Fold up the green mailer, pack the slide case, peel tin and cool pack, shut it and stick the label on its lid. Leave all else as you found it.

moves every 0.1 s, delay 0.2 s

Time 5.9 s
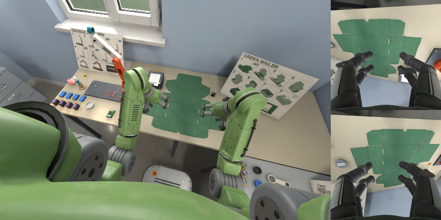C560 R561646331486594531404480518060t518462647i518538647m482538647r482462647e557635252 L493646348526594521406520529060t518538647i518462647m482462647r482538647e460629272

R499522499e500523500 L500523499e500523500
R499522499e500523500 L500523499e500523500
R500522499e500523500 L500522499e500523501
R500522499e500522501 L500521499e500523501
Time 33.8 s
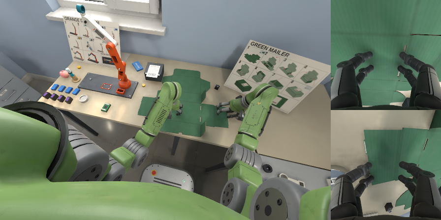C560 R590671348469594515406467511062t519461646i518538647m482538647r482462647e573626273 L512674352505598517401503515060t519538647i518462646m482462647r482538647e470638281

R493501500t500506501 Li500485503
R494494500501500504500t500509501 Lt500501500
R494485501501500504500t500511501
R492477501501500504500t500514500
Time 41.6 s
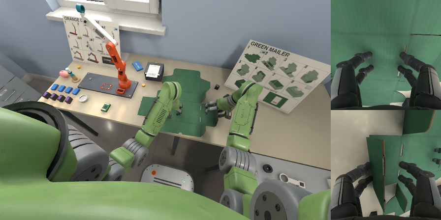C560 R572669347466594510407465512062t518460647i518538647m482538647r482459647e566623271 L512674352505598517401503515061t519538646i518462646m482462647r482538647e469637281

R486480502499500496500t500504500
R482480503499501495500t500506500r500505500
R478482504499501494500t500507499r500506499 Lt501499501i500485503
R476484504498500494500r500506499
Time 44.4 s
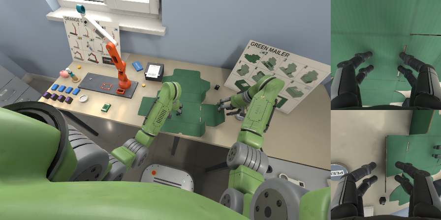C560 R585660345468594511406467512041t518472646i518529647m482529647r482472646e571615272 L512674352506598517401503515060t518538647i518462647m482462647r482538647e470638281

R496510501t500505500i500494499m500494499r500505500
Rt500505500i500494499m500494499r500505500
Rt500505500i500494500m500494500r500505500
Rt500505500r500505500
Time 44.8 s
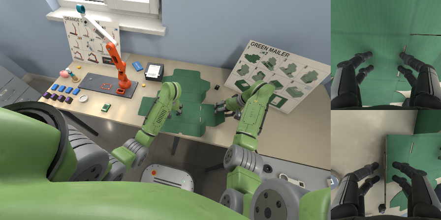C560 R583667346468594512406467512028t518478646i518522647m482522647r482477646e569620271 L512674352506598517401503515060t518538647i518462647m482462647r482538647e470638281

Rt500505500i500496500m500496500r500505500 Li500486502
Rt500504500i500495500m500495500r500505500
Rt500504500i500495500m500495500r500505500
Rt500504500i500495500m500495500r500505500
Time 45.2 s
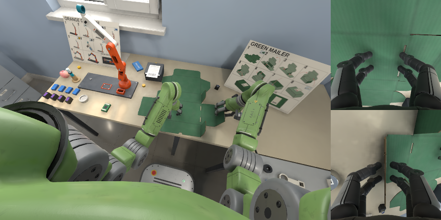C560 R583667346469594512406467512016t518484646i518516647m482516647r482483646e569620271 L512674352506598517401503515060t518538647i518462647m482462647r482538647e470638281

Rt500504500i500495500m500495500r500505500
Rt500504500i500495500m500495500r500505500 Li500486502
Rt500504500i500495500m500495500r500505500 Li500486502
R498495501499500497500t500504500i500495500m500495500r500505500 Li500486502
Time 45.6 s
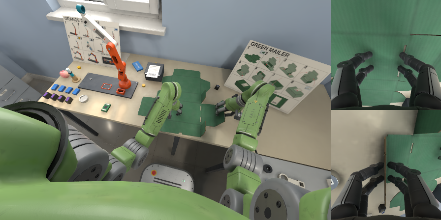C560 R583667346469594512406467512006t518489646i518511647m482511647r482489647e569620271 L512674352506598517401503515060t518538647i518462647m482462647r482538647e470638281

R493486502498501491500t500505500i500495500m500495500r500500499 Li500486501
R488480502498501487500t500504498i500493497m500494497r500507497
R485478503498501486500t500512493i500481489m500481489r500519490
R482480503498501487500t500520488i500470481m500471481r500530483 Lt500501500
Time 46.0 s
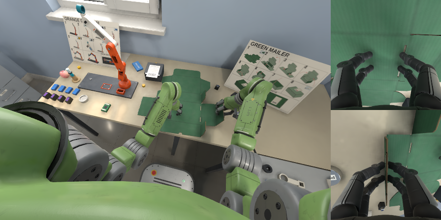C560 R581663346477597511404475513000t519492647i518508648m482507648r482490647e567619270 L512674352506598516401503515060t518538647i518462646m482462647r482538647e469638281

R480482503498501489500t500522487i500468479m500469479r500532480 Li500487502
R479484504498501490500
R477487504498500491500r500530481
R475489504498500491500m500469479 Li500487503
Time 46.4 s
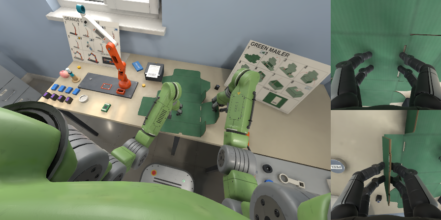C560 R574655347495600508401494515000t518493646i518506646m482506646r482493646e561616270 L512674352505598517401503515061t518538646i518461646m482462647r482538647e470638281

R474491504498501491500r500529482
R480494503499501494500
R489499502
R497501501500500500500
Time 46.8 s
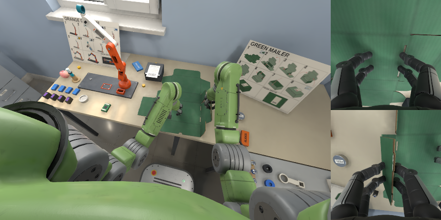C560 R565650349509599506402508516000t518493645i518506646m482506646r482494645e556613272 L512674352505598517401503515061t518538646i518462646m482462647r482538647e470638281

R500502500
Li500487503
Rt500515492i500477486m500476486r500521489
Rt500504498i500493497m500492497r500506498
Rt500499500i500501500m500501500r500499500 Li500487503
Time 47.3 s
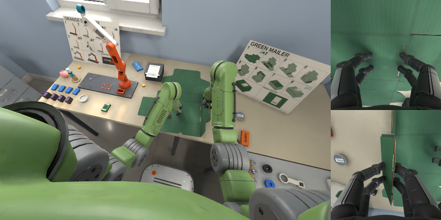C560 R564650349511599506402510515000t518493645i518506646m482506646r482494645e554612273 L512674352506598517401503515061t518538646i518462646m482462647r482538647e470638281

Rt500499500i500501500m500501500r500499500
Rt500498500i500501500m500501500r500498500
Rt500498500i500501499m500501499r500498500
Rt500494500i500508499m500507499r500493500
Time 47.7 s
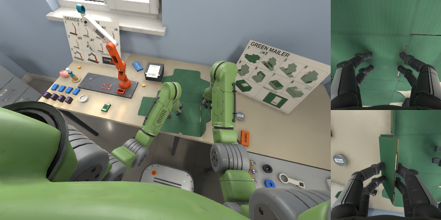C560 R564650349510599506402509515001t518491646i518509647m482509647r482492646e555612272 L512674352506598517401503515061t518538646i518462646m482462647r482538647e470638281

Rt500486500i500514499m500513499r500486500
Rt500479500i500518500m500517500r500482501
Rt500477500i500519501m500518500r500481501
Rt500483500i500518500m500518500r500480500
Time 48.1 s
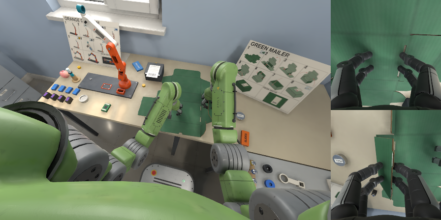C560 R564650349510599506402509516015t518484646i518515646m482515646r482485646e555612272 L512674352506598517401503515061t518538646i518462646m482462647r482538647e470638281

Rt500493500
Rr500493500
Rr500499500 Lt499501501
R502499500500500501500i500501500r500501500 L499509498
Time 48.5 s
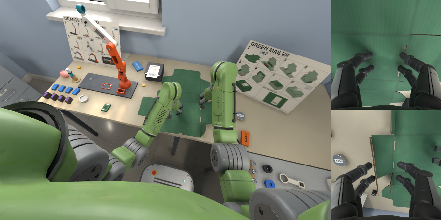C560 R564650349510599506402509516058t518461646i518535647m482535647r482462647e555612272 L512674352506598517401503515061t518538646i518462646m482462647r482538647e470638281

R511493499500500503500 L499498498
R520484498500500505500r500501500 L497484501t500501500
R522472497501499506500 L490467509t501500500i500493501
R513467499502499505500 L483456516t501496499i500502498m500506499r500494499
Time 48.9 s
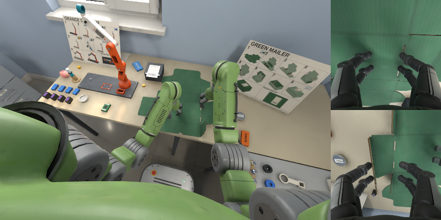C560 R565649348508599506401507516060t518462646i518538646m482538646r482461646e556612272 L512673351505599516401503515066t518538647i518457648m482462647r482538647e470638281

R489486509504500502500e499494506 L477455522500500500500t501489498i500516497m500515497r500485497e503488513
R468510521506500499500e490513508 L476461528499500497500t500483496i500526495m500524494r500476494
R459525526507500499500 L477475540496501491500t500503500i500507499m500494501r500506501
R461532525506500499500 L478488549494502486500
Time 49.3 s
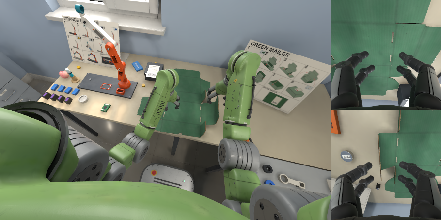C560 R568639350501600509401500515060t518462646i518538646m482538646r482462646e557606273 L505658357504598517401501515064t519535646i518455648m482468646r482532646e470632287

R468540520504500499500 L478496552494503484500t500512502i500493501
R476544514 L480500549495502484500
R485546507 L485513538497501486500m500498500r500502500
R493544503 L490527524498501490500
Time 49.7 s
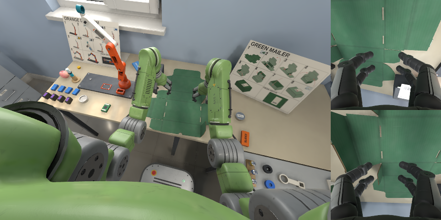C560 R554653359503599516401501515060t518462646i518538646m482538646r482462646e553616276 L497651376521597509403519517058t519537646i518463647m482464647r482536647e468626304

R497538501 L496539510
R499529500 L499540502
R500521499 L501526498
R500515498
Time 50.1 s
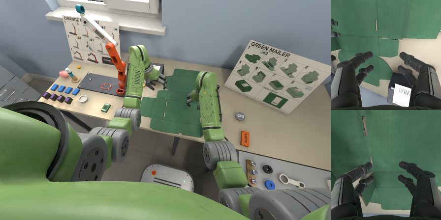C560 R550671362503599516401501515060t518462646i518538646m482538646r482462646e551623276 L492661388535594503408534517060t519538647i518462647m482462647r482538647e463625312

R501514497500500500500
Ri500502503
R502513497
Ri500503504
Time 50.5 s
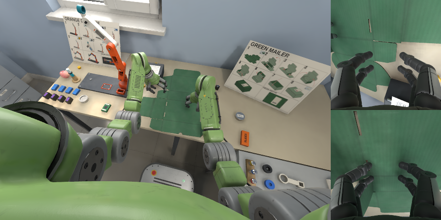C560 R549674364501598518401499515059t518462646i518536644m482538646r482462646e552625277 L492668389535593505408534517060t519538647i518462647m482462647r482538647e463627312

L502502500
R501514497t500500501i500503504 L504510500
R501515497i500504504 L507516500
Rt500501501 L508512500
